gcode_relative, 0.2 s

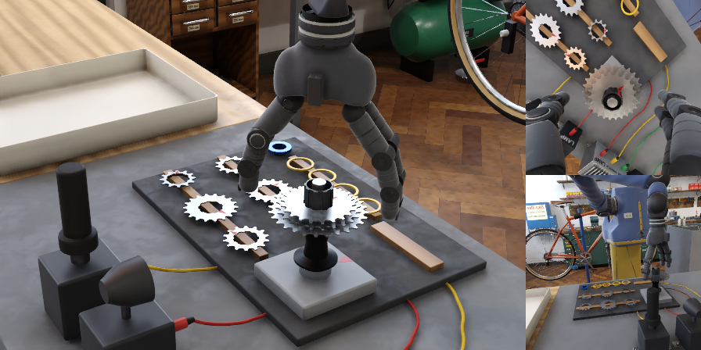R 869 -164 153, 0 1 -100, -57 82 1, 148, tips 0 -87 177, 15 84 178, -15 84 179. Camera 1470 462 630, -56 -68 -47, -78 63 1

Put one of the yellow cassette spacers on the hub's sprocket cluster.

G91 G1 X-11.4 Y-6.1 Z27.3 A-0.1 B0.1 C1.0 S130.5
M100 (thumb) 0.0 5.1 0.4
M100 (index) 0.0 -6.5 0.5
M100 (middle) 0.0 -6.1 0.5
